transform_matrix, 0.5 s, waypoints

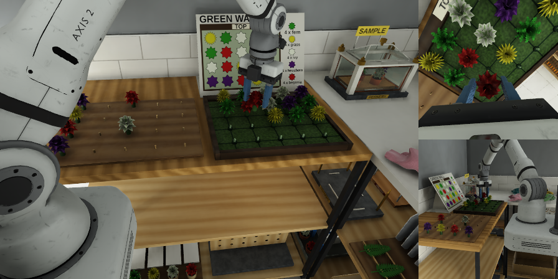R 456 -443 119, 1 0 -100, -68 -74 0, 52. Base. Camera -199 -246 499, 78 -7 -62, -8 -100 2
matrix: 0.736 -0.677 0.006 0.456 -0.677 -0.736 -0.004 -0.443 0.007 -0.001 -1.000 0.119; gripper: 0.052
base: 0.000 0.000 0.000

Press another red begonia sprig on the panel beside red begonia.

matrix: 0.736 -0.677 0.006 0.457 -0.677 -0.736 -0.004 -0.443 0.007 -0.001 -1.000 0.070; gripper: 0.040
